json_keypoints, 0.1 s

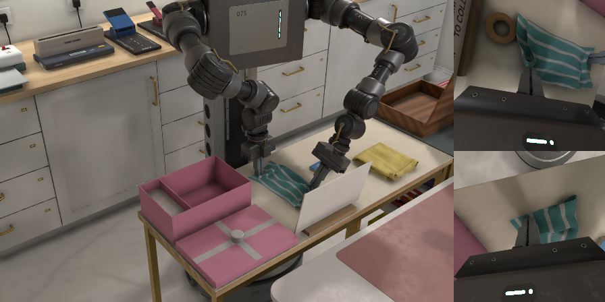R 380 -101 14, 7 2 -100, -31 95 0, 2. L 530 27 37, 0 -50 -87, -94 -30 18, 2. Base. Camera 1747 -742 1053, -79 30 -54, 37 93 -1
{"right": {"points": [371.6, -103.5, 134.0, 383.2, -110.9, 14.3, 376.5, -90.2, 14.3]}, "left": {"points": [530.1, 86.9, 141.1, 519.2, 24.0, 38.9, 539.9, 30.8, 35.0]}, "base": [0.0, 0.0, 0.000]}

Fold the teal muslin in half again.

{"right": {"points": [362.9, -107.1, 131.9, 374.6, -116.1, 12.1, 367.0, -92.6, 12.2]}, "left": {"points": [530.3, 86.7, 141.1, 518.1, 23.5, 39.1, 541.4, 31.1, 34.6]}}
